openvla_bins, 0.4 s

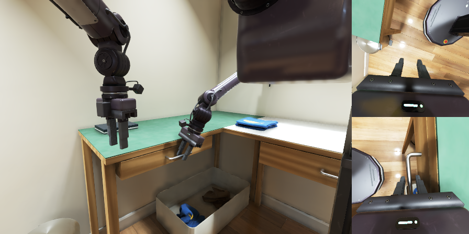R 28 176 736, -42 90 13, -62 -39 69, 28. L -157 69 441, 0 98 18, 81 10 -57, 36. Base. Camera 1031, 0 -99 -17

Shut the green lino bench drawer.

137 112 125 128 128 128 64 128 128 128 128 128 128 84 128 128 128
